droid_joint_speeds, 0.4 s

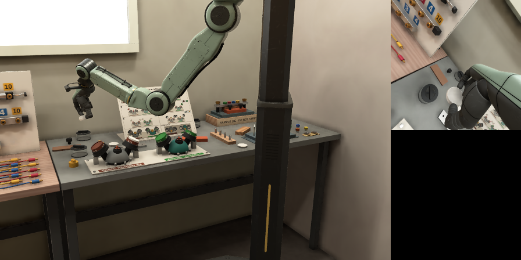R joints 3 32 86 -27 -92 26, 719 -117 174, -14 -11 -98, 77 -64 -4, 28, tips 22 23 129, 22 88 130, 8 53 87, -14 49 78. Torso joints 705. Base. Camera -93 1337 568, 19 -94 -27, -98 -20 0

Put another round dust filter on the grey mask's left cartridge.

[-0.26, -0.13, 0.08, -0.14, -0.22, -0.27, 0.76, 0.000, 0.000, 0.000, 0.000, 0.000, 0.000, 0.000, 0.000, 0.000, 0.000, 0.000, 0.000, 0.000, 0.000, 0.000, 0.000]
